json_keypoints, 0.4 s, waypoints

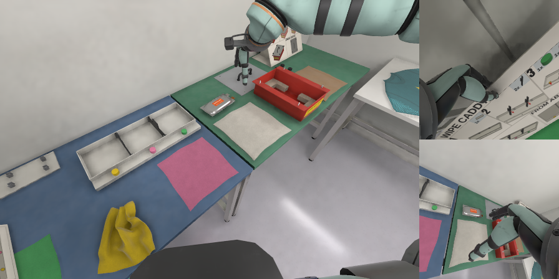R 555 -152 422, -1 0 -100, 100 0 -1, 81, tips 13 -10 103, 18 89 104, 3 89 105. L 73 685 255, 15 -20 -97, 59 -77 25, 0, tips 13 -30 105, 18 -43 106, 4 -43 106. Base. Camera 72 -6 713, 63 -7 -77, -11 -99 0
{"right": {"points": [555.9, -151.5, 541.7, 505.0, -151.9, 422.0, 605.6, -152.1, 421.4], "thumb": [12.6, -10.3, 103.3], "index": [17.8, 89.0, 104.3], "middle": [3.4, 89.5, 105.3]}, "left": {"points": [54.5, 709.3, 370.8, 79.0, 677.3, 257.3, 67.0, 693.0, 252.2], "thumb": [12.9, -30.2, 105.1], "index": [18.0, -43.2, 105.8], "middle": [3.7, -43.3, 105.9]}, "base": [0.0, 0.0, 0.000]}

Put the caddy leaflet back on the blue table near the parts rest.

{"right": {"points": [556.0, -151.7, 541.6, 505.1, -152.1, 421.9, 605.7, -152.3, 421.4]}, "left": {"points": [55.4, 707.5, 371.7, 79.7, 675.4, 258.2, 68.0, 690.8, 253.1], "thumb": [16.5, -60.9, 89.5], "index": [15.2, -23.5, 95.6], "middle": [3.7, -35.1, 100.2]}, "base": [0.1, 0.0, 0.000]}
